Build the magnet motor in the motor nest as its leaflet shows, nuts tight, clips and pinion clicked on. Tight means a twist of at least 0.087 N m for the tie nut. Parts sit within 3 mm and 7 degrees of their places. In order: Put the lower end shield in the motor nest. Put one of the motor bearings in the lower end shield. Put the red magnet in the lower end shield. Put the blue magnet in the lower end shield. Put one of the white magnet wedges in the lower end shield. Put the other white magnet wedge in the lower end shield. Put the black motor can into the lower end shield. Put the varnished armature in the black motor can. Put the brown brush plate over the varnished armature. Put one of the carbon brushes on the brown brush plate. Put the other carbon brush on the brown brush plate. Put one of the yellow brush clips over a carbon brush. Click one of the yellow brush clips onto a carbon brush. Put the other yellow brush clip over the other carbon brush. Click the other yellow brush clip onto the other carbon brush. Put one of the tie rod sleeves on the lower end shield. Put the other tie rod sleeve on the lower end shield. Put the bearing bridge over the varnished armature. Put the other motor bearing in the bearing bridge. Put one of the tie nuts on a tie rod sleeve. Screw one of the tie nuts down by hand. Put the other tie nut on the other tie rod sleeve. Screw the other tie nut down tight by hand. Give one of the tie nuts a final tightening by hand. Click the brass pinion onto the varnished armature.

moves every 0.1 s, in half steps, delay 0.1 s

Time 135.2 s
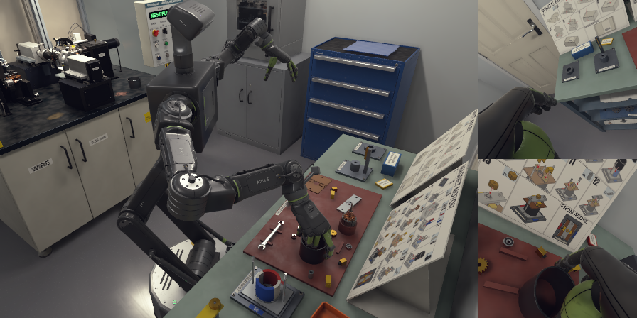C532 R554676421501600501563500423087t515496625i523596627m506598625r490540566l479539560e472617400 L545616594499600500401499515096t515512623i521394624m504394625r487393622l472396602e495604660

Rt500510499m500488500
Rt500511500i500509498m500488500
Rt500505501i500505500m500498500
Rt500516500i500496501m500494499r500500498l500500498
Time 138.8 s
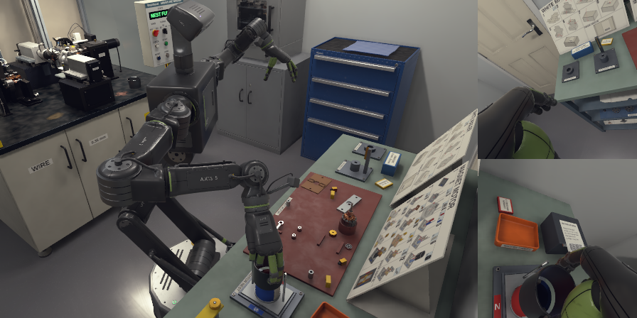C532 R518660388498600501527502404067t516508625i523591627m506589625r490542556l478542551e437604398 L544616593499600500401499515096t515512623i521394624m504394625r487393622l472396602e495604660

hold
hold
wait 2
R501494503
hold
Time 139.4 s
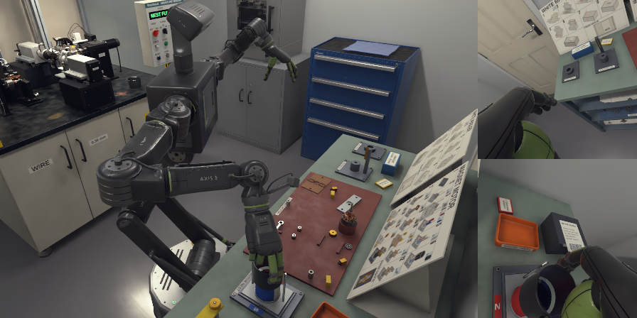C532 R518659388498600501527502404067t515508624i523591627m506589625r490543556l478542551e437604398 L544616593499600500401499515096t515512623i521394624m504394625r487393622l472396602e495604660

hold
hold
R499504502
R497510501
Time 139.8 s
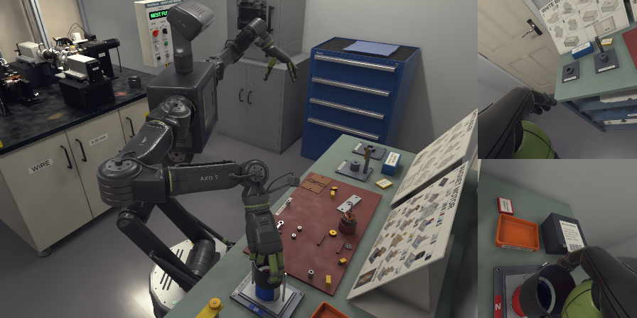C532 R518659389498600501527502404067t515508624i523591627m506589625r490543556l478542551e437604398 L544616593499600500401499515096t515512623i521394624m504394625r487393622l472396602e495604660

R497510501
R500506500
R499502502
hold
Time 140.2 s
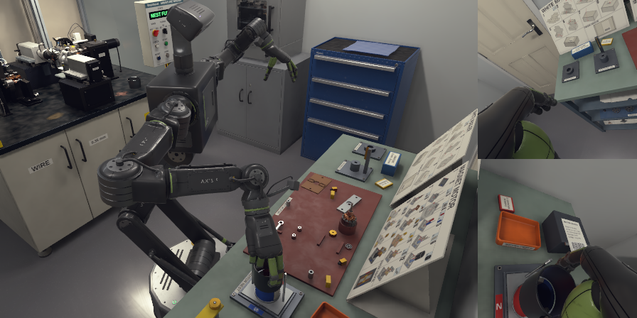C532 R518662388498600501527502404067t515508624i523591627m506589625r490543556l478542551e437605398 L544616593499600500401499515096t515512623i521394624m504394625r487393622l472396602e495604660

hold
hold
R500514500
R500532500
R499540502
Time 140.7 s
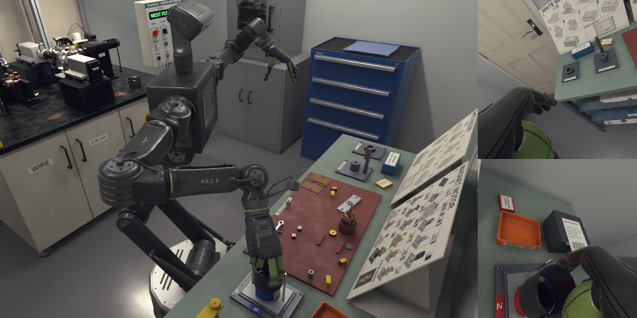C532 R518663388498600501527502404067t515508624i523591627m506589625r490543556l478542551e437605398 L544616594499600500401499515096t515512623i521394624m504394625r487393622l472396602e495604660

R499538502501500498500
R499530502t501526497
R499518502
R499508502
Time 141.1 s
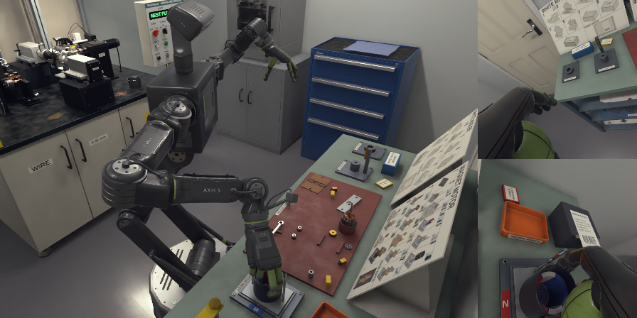C532 R518672388499600502527502404067t515508624i523591627m506589625r490543556l478542551e439605398 L544616593499600500401499515096t515512623i521394624m504394625r487393622l472396602e495604660

R499500502
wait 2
Rt500513499i500497500m500491499
Rt500501500i500500501m500499500
Rt500498500i500502500m500502500
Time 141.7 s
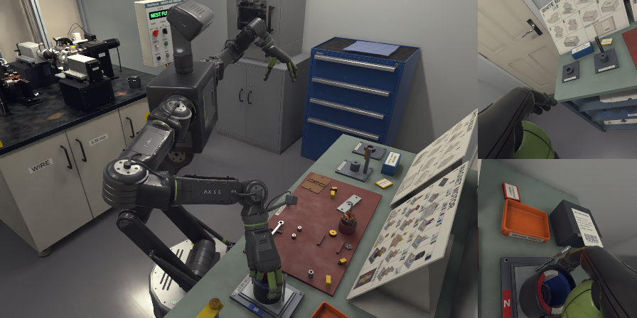C532 R518673388499600501527502404069t515507624i523592627m506590625r490543556l478542551e439605398 L544616594499600500401499515096t515512623i521394624m504394625r487393622l472396602e495604660

Rt500496500i500502500m500504500
R499500502t500488499i500508498m500507500r500499502l500499501
Rt500489500i500511498m500507500r500496503l501497503
Rt500493500m500503500r500498506l500498505
Rt500499500i500502500r500499504
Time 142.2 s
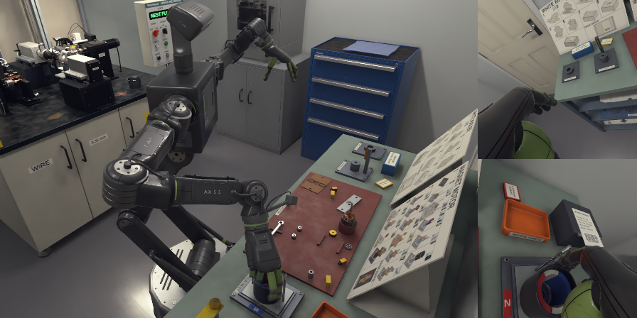C532 R518674389499600502527502404087t515497624i523600626m506597625r490541557l478540552e439605398 L544616594499600500401499515096t515512623i521394624m504394625r487393622l472396602e495604660

R500490500i500497500r500500503l500500502
R500480500t500501500i500493501r500500502l501500502
R497468501i500495500r500500502
R497462501i501500499r500500502
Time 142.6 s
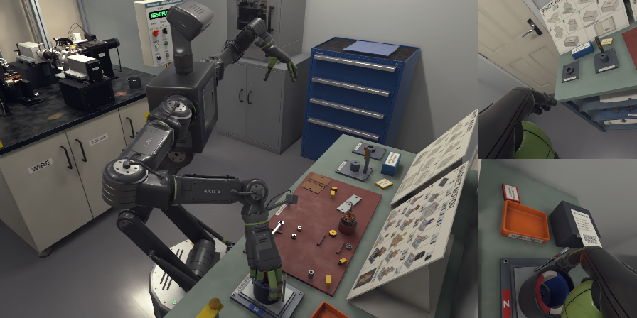C532 R518672388499600502527502404087t515496624i523597627m506598625r490540562l478539556e439605398 L544616594499600500401499515096t515512623i521394624m504394625r487393622l472396602e495604660

R499468502i501503497r500500502l500500502
R499484502i501504498r500500502
Rr500500502l500500502
hold
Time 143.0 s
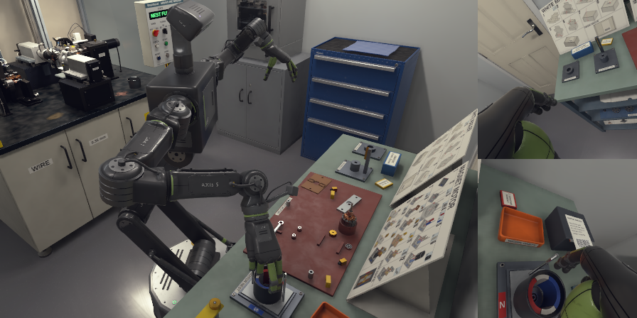C532 R518666389499600502527502404086t515496624i524596626m506598625r490540565l479539559e437605398 L544616594499600500401499515096t515512623i521394624m504394625r487393622l472396602e495604660

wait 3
Rt500499500i498502500m500494499
Rt500497500i496504499m499473492
Rt500494499i493506498m499452471
Rt500493499i493506498m500456455
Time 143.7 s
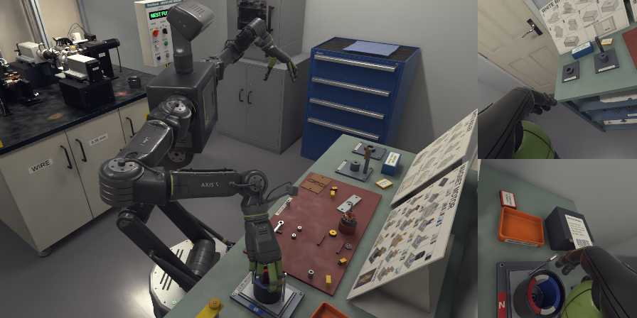C532 R518666389499600502527502404084t515495624i522599626m506587623r490540566l479539560e437605398 L544616594499600500401499515096t515512623i521394624m504394625r487393622l472396602e495604660

hold
hold
Rm501498493
Rm500500495
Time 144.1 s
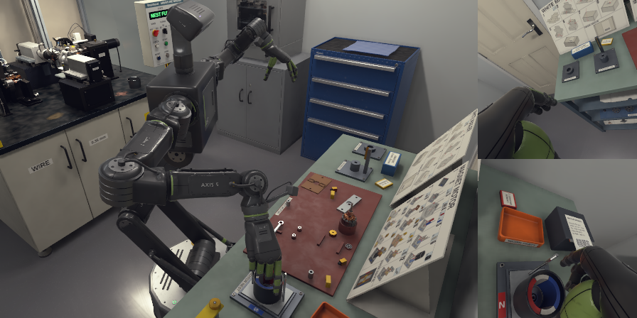C532 R518666389499600502527502404072t515488623i515605624m506544579r490540566l479539560e437605398 L544616594499600500401499515096t515512623i521394624m504394625r487393622l472396602e495604660

hold
hold
hold
R503470503t500513502i500485502
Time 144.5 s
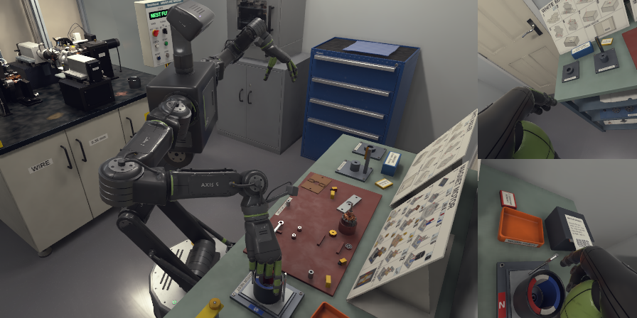C532 R518666389499600502527502404072t515488623i515605624m506544574r490540566l479539560e437605398 L544616594499600500401499515096t515512623i521394624m504394625r487393622l472396602e495604660

R510440508t500516501i500482497
R525426523t500514499i500485495
R544430540t500509493i501486483
R564452555500498500500t501511486i501489486
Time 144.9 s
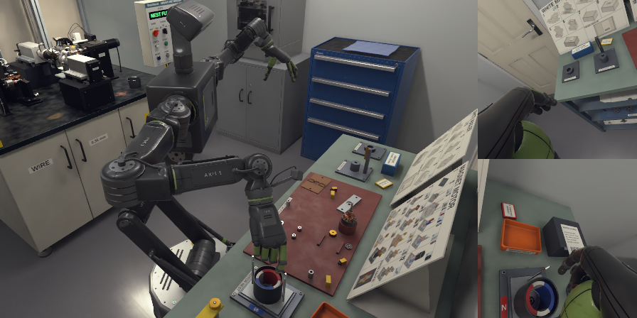C532 R522654392499600502527502404046t515504624i515586620m506544574r490540566l479539560e439605398 L544616594499600500401499515096t515512623i521394624m504394625r487393622l472396602e495604660

R576474562t501510484i501490490e597512495
R582488569498498499500t501511488i501491497e606508501
R582494569498498499500t501512495i501495500e607504508
R579496570t501510498i501495500e605508518
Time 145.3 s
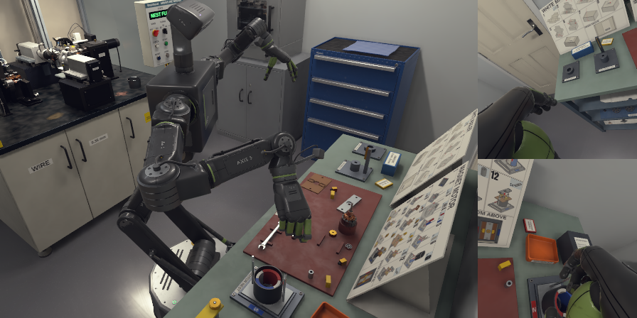C532 R538649405499600501528502404025t516518607i517571607m506544574r490540566l479539560e459607397 L545616594499600501401499515096t515512623i521394624m504394625r487393622l472396602e494603660

R579494570501498498500t500503499i500497500
R579494570501496498500t500499500i500497500
R579496570t500499500
R579494570501498498500t500503500
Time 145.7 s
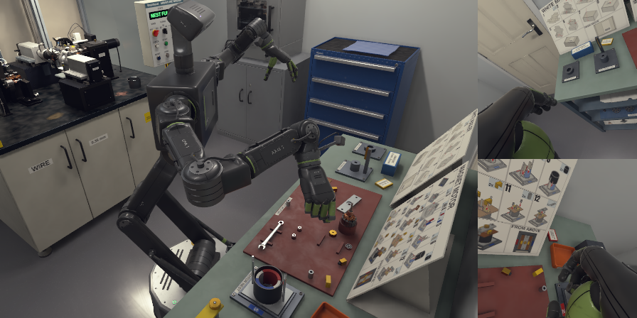C532 R556648420499600502530502405017t517523606i517568608m506544574r490540566l479539560e481609402 L545616594499600500401499515096t515512623i521394624m504394625r487393622l472396602e495604660

R579494570499498497500t500501500i500498500
R578494567499498497500t500504499i501495498m500500498r500500498l500500498e583498556
R576498567501496498500t500501500i500498500m501500500r499500500l501500500e579492561
R573510563t500501500i500501500m500500501r500500501
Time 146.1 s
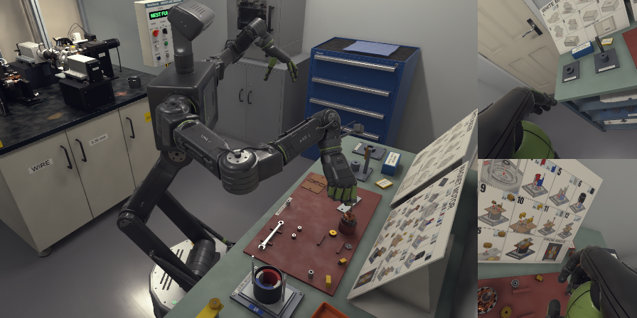C532 R573648435500600502531502405013t517526606i518565607m506543573r490540565l478539559e501609414 L545616594499600500401499515096t515512623i521394624m504394625r487393622l472396602e495604660

R565526557499498497500l500500501
R542540539499498497500
R520546519
R505530504
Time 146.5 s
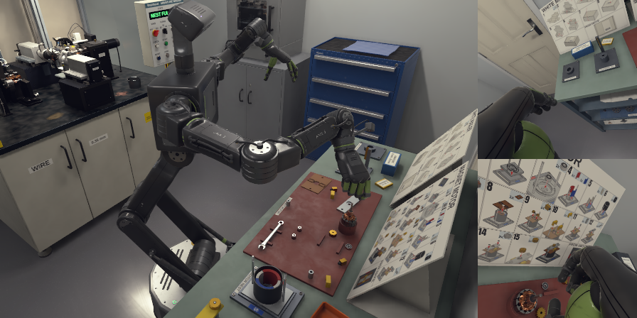C532 R585654446500600502533502406014t517526606i517567608m506543574r490540566l479539560e513611426 L545616594499600500401499515096t515512623i521394624m504394625r487393622l472396602e495604660

R499510497
hold
hold
R498498499
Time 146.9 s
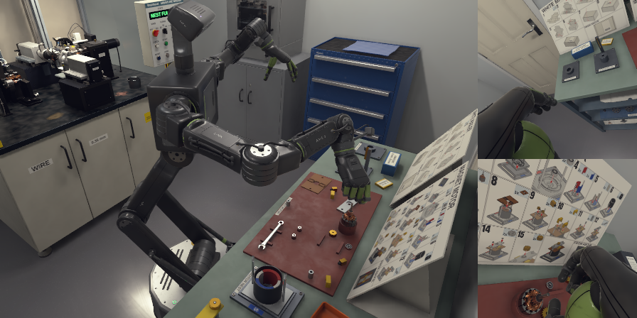C532 R586657446501600502533502406014t517526606i517567608m506543574r490540566l478539560e514613427 L544616594499600500401499515096t515512623i521394624m504394625r487393622l472396602e495604660

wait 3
R496498498
R495498496
hold
hold
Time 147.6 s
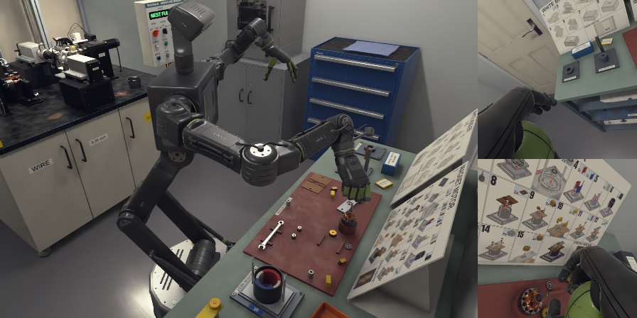C532 R586657446501600502533502406014t517526606i517567608m506543574r490540566l478539560e514613426 L545616594499600500401499515096t515512623i521394624m504394625r487393622l472396602e495604660

hold
R497516501
R496536500
R496550498
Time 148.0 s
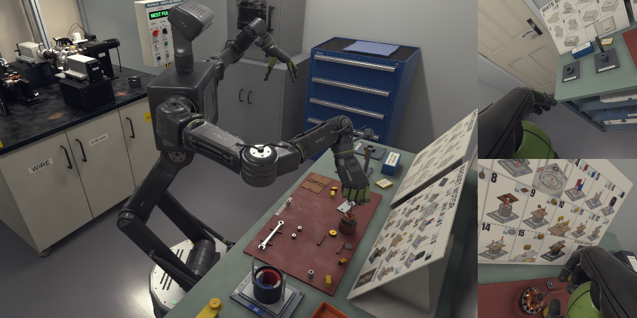C532 R586660446501600502533502406014t517526606i517567608m506543574r490540566l478539560e513614426 L545616594499600500401499515096t515512623i521394624m504394625r487393622l472396602e495604660

R497552497
R498548499e500516504
R498540499
R498528499
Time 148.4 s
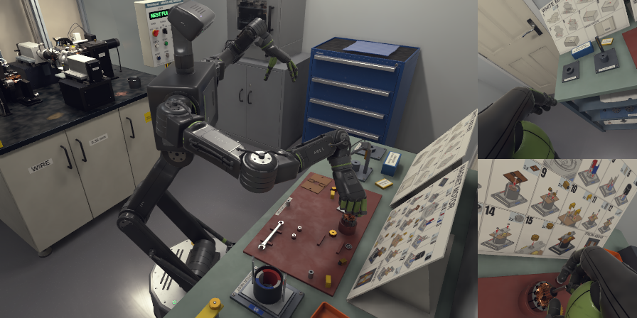C532 R586671446500600502533502406014t517526606i517567608m506543574r490540566l478539560e513619427 L545616594499600500401499515096t515512623i521394624m504394625r487393622l472396602e495604660

R496518498
R498506499
R496502498
hold
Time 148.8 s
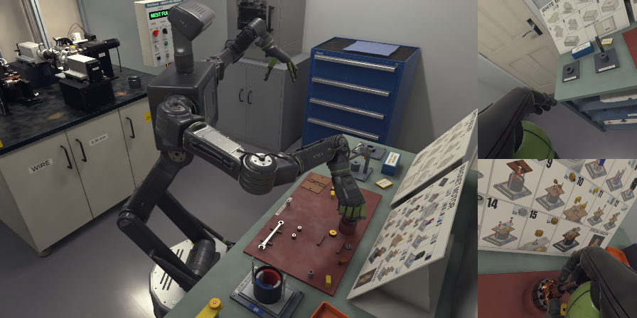C532 R586674446501600502533502406014t517526606i517567608m506543574r490540566l478539560e513621427 L545616594499600500401499515096t515512623i521394624m504394625r487393622l472396602e495604660

hold
R498498499t500505500i500495500
hold
hold
Ri501495500
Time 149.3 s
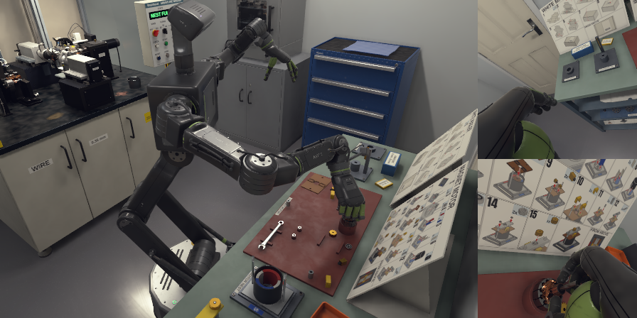C532 R586674446501600502533502406008t517530606i518563608m506543574r490540566l478539560e513621427 L545616594499600500401499515096t515512623i521394624m504394625r487393622l472396602e495604660

Ri501495500
Rt501501499i501496498m500500499r500500499
Rt502511494i502490493m500500497r500500497l501500498
Rt502517491i503485490l501500497
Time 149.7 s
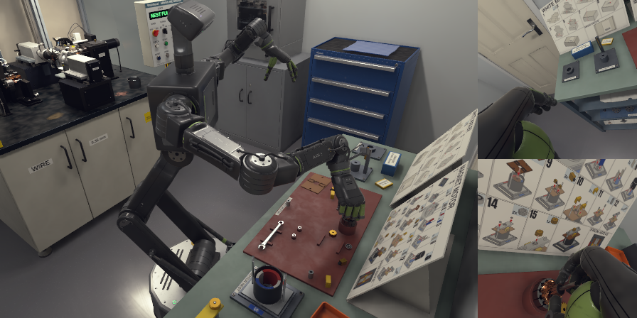C532 R586674446501600502533502406006t517531606i518560608m506543574r490540566l479539560e513621427 L545616594499600500401499515096t515512623i521394624m504394625r487393622l472396602e495604660

Rt502515492i503486491m500500497r500500497
Rt502518491i504482490m500500497r500500497l501500497
Rm500500497r500500497
R498498499t502519490i503481489m500500497r500500497l500500498
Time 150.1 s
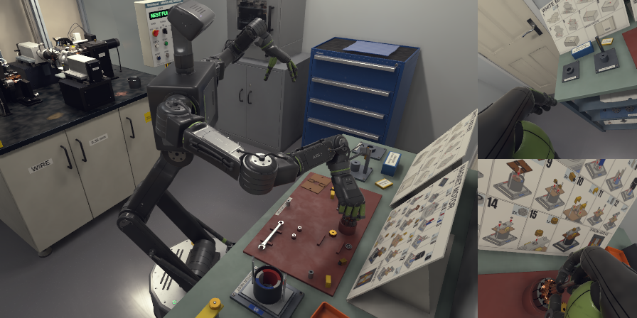C532 R586674446501600502533502406005t518532606i518561608m506543570r490540562l479539556e513621427 L545616594499600500401499515096t515512623i521394624m504394625r487393622l472396602e495604660

Rt502520489i504481488m500500497r500500497l500500498
Rt502520488i504480487m500500497l500501498
hold
Rt502521487i504479486m500501498r499501498l500501499
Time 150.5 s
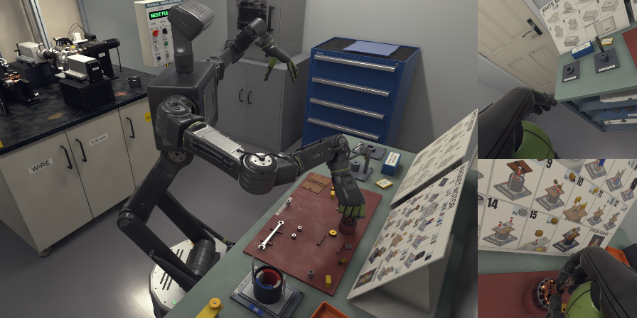C532 R586674446501600502533502406005t517532607i519561608m506543566r491540559l479540553e513621427 L545616594499600500401499515096t515512623i521394624m504394625r487393622l472396602e495604660

R498496499
R498490499t503522487i504478485m500501498l500501499
R498484499
R498472499t504522486r500501499l500501499
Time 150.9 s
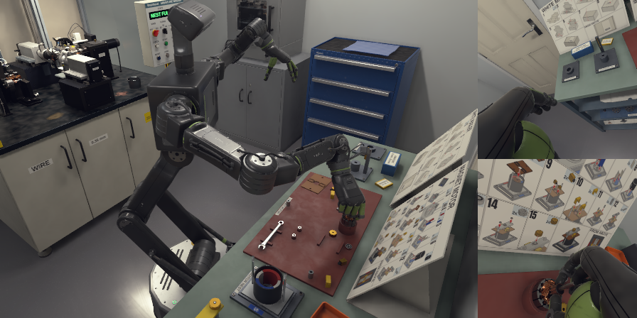C532 R586673446500600502533502406006t517532607i518560609m506545564r490541557l478541552e513620427 L545616594499600500401499515096t515512623i521394624m504394625r487393622l472396602e495604660

R496466498
R496474498
Rr500502499l500500499
hold
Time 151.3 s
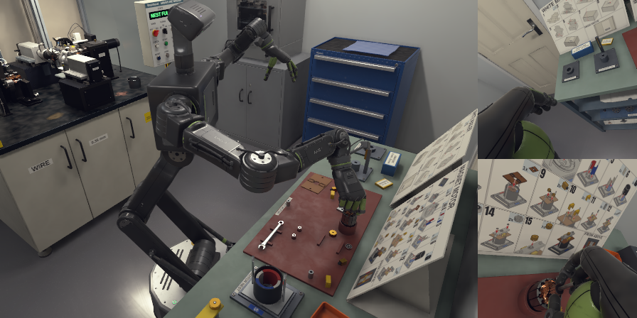C532 R585669446501600502533502406006t518532607i518560609m506545563r490542557l478542552e513618427 L544616594499600500401499515096t515512623i521394624m504394625r487393622l472396602e495604660

hold
hold
R498474499
R498452499
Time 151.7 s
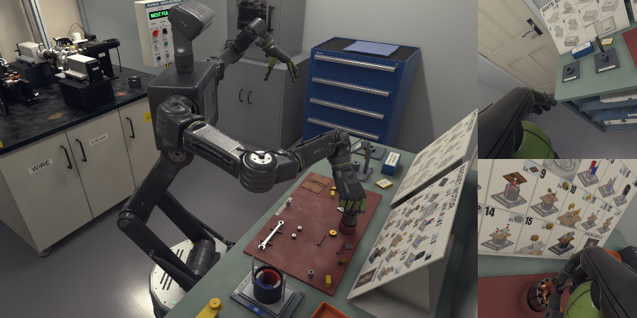C532 R586669446500600502533502406006t519532607i518560609m506545563r490543556l478541551e513618427 L545616594499600500401499515096t515512623i521394624m504394625r487393622l472396602e495604660

R493438495
R485436489502498501500t501523485
R469442476e474468468
R453452461500498500500
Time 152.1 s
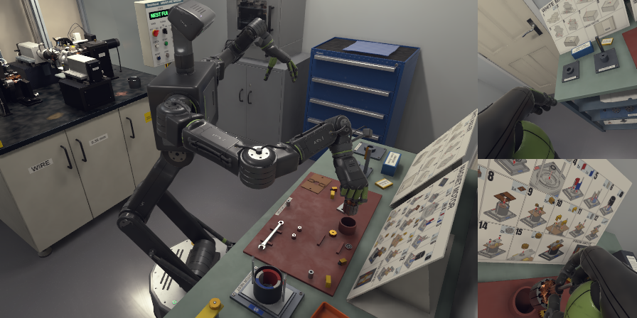C532 R584656445501600503534502406006t519532608i518560609m506545563r490543556l478541551e512614425 L545616594499600500401499515096t515512623i521394624m504394625r487393622l472396602e495604660

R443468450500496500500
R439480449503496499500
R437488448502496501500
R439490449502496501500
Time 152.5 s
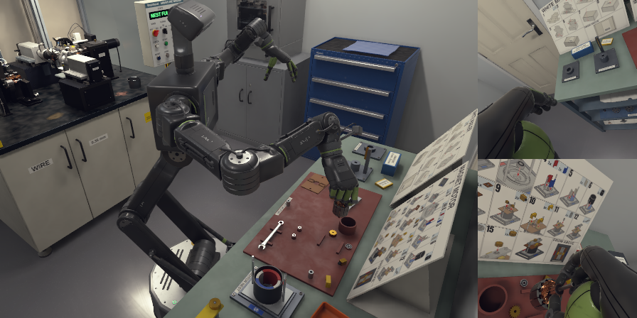C532 R572651435501600503536502407006t518532608i518560609m506545563r490543556l478541551e502610414 L544616594499600500401499515096t515512623i521394624m504394625r487393622l472396602e495604660

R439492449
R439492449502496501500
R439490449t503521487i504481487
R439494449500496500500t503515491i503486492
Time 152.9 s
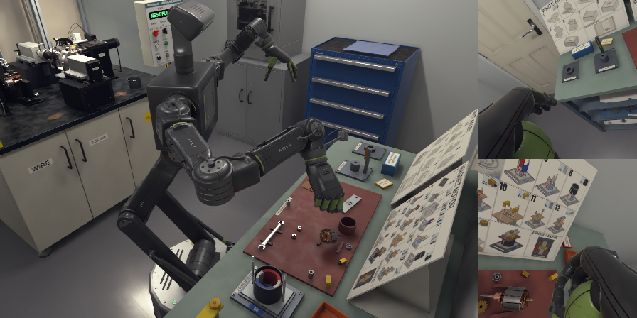C532 R559649423501600504539503408000t518541603i520551604m506545563r490543556l478541551e487610405 L544616594499600500401499515096t515512623i521394624m504394625r487393622l472396602e495604660

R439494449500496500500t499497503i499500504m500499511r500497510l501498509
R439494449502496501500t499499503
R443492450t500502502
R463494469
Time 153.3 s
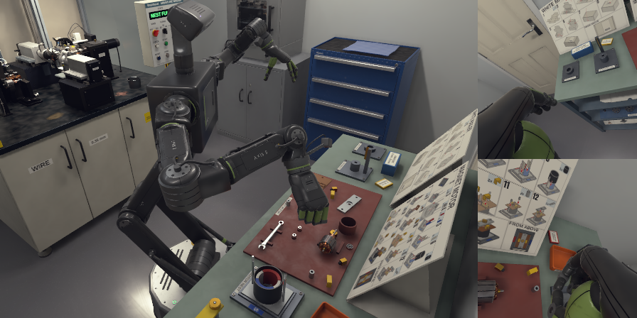C532 R546648412501600504541503409000t517539606i519552608m506543573r490540565l479539559e470609399 L545616594499600500401499515096t515512623i521394624m504394625r487393622l472396602e495604660

Rt501507496i501493496m500501500l500500499
Rm500500497r500500497l501500497
Rt500501498i501496498r500500498l501500498
Rt501499502i500500502m500499500r500500498
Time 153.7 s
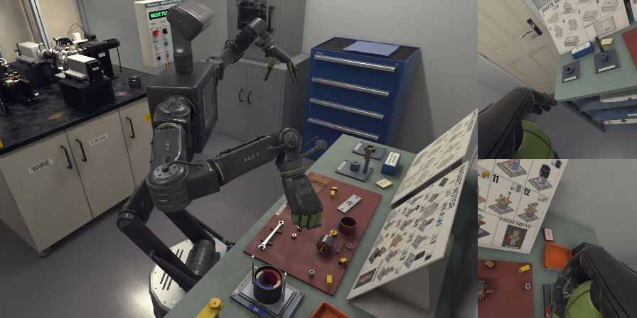C532 R543648410501600504541503409000t517541606i519551607m506544572r490540564l479539558e464608398 L544616594499600500401499515096t515512623i521394624m504394625r487393622l472396602e495604660

Rt501488512i497517515m499500516
Rt499469518i500536519m498516540r500500501
Rt497456514i504545513m498549550r500500502l500500501
Rt500463506i506536502m499560535l500500502
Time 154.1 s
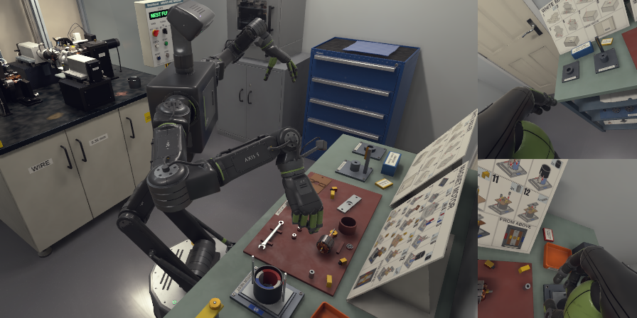C532 R543648410501600504541503409029t517520622i517578626m505549602r490540564l479539557e464608398 L544616594499600500401499515096t515512623i521394624m504394625r487393622l472396602e495604660

Rt500479499i505517498m502540513r500500502
Rt499490498i502508498m502520500
Rm502509499
hold
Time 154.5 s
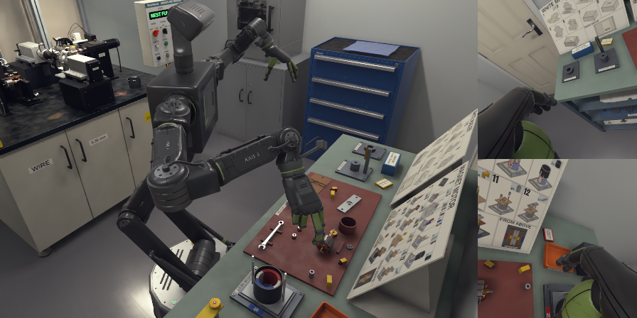C532 R544648410501600504541503409096t516489623i523604625m506602625r490540566l479539559e464608398 L545616594499600500401499515096t515512623i521394624m504394625r487393622l472396602e495604660

hold
R508482508497494507500t500503501i500497500m500496500
R517470516490486518500t500515501i500488500m500487500
R530484528485480526500t500516501m500487500
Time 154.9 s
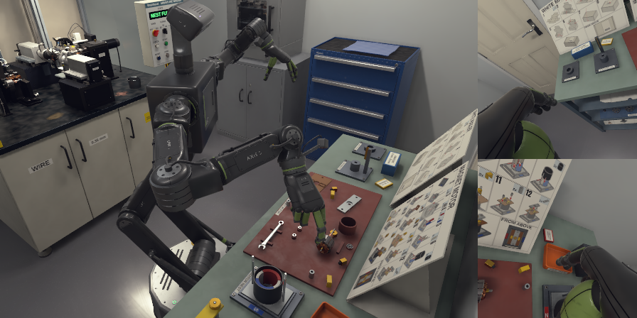C532 R545646410497600503544503410096t515489624i523601626m507604625r490540566l479539559e465608398 L544616594499600500401499515096t515512623i521394624m504394625r487393622l472396602e495604660

R536510534481476531500t500512500i501493499m500488500
R539526536477476534500t500510499i501491499m500488500
R537534535475476533500t500505500i500497500m500497500
R536536534474474532500t501515500i499492500m500494500r500501498l500500499
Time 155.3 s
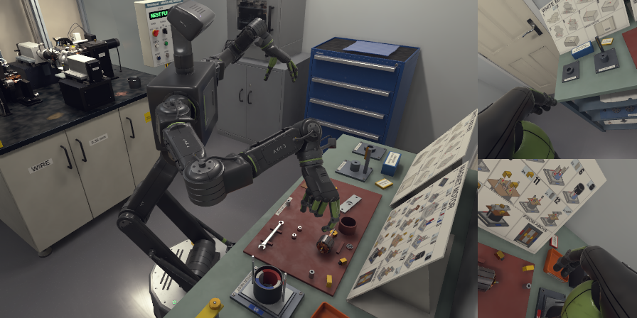C532 R552648417475596485558503419065t515507624i524587625m507587625r490540566l479539559e482609403 L545616594499600500401499515096t515512623i521394624m504394625r487393622l472396602e495604660

R535538536472474530500t500503500i500499500m500499500r500501500l500499500
R535538536471474527500t501512499i500493500m500493499r500500499l500500499e568502544
R535542536471474527500t500496500i500498500m500497500r500500501l500500501e570494551
R533548535470474526500e565502553
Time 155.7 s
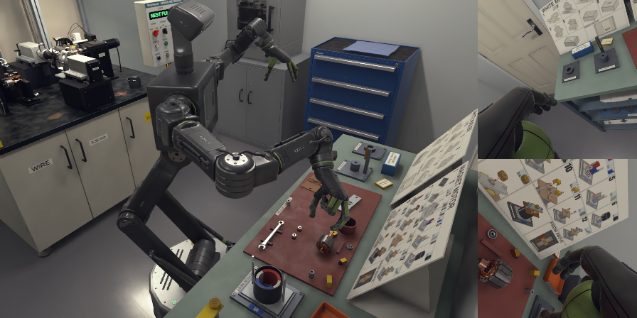C532 R559657423460583460572502431050t516517624i524582625m506582625r490540565l479539559e498611412 L545616594499600500401499515096t515512623i521394624m504394625r487393622l472396602e495604660

R532556533469476522500i500501500r500500501e557520554
R522560524479482515500e541528543
R512552514488490508500e524524530
R503532503494496504500
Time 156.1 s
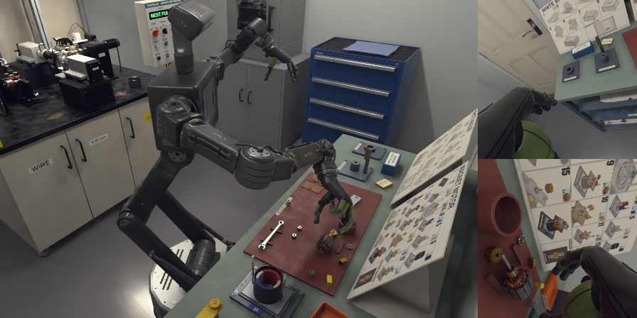C532 R565668429456567440581502442056t515511624i523582625m506582625r490540566l479539560e510613423 L545616594499600500401499515096t515512623i521394624m504394625r487393622l472396602e495604660

R498510499
hold
hold
hold
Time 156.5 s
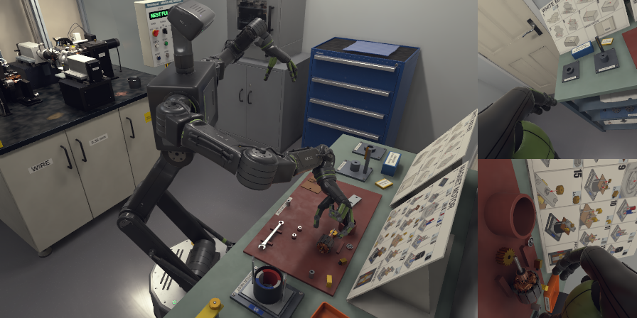C532 R565671429456565438582501443056t515511624i523582625m506582625r490540566l479539560e512615425 L544616594499600500401499515096t515512623i521394624m504394625r487393622l472396602e494604660

R499518497501498498500
R499536497
R499544497501498498500
R498542499
